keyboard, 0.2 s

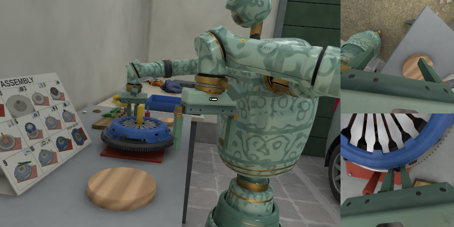R -139 304 1131, 0 100 -1, -93 -1 -36, 17. L 91 197 571, 0 100 -1, -97 0 -25, 110. Base. Camera 386, 2 23 97, 100 -9 0

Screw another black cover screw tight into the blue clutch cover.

R> a7 w5 x1
